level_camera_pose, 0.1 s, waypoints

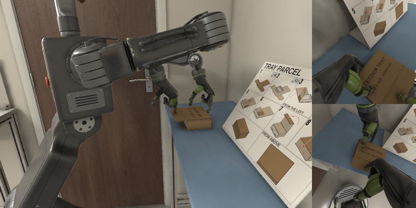R 24 279 825, -29 94 19, 94 31 -13, 62, tips 15 -5 125, 15 100 125, 6 44 75, -10 40 66, -22 39 59. L 186 295 847, -43 88 -21, -86 -33 40, 47, tips 15 -5 123, 15 -89 124, 6 -44 75, -10 -41 66, -22 -39 60. Base. Camera 354, -2 30 95, 100 5 0
R506570456471594519594531487062t500500500i500500500m500500500r500500500l500500500 L547574462457588479414467540047t500500500i500500500m500500500r500500500l500500500 B500500500

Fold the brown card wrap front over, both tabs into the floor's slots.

R505573455478595522596526486062i501500500l501500500 L546574461453586481416464541047t499500501m500501500
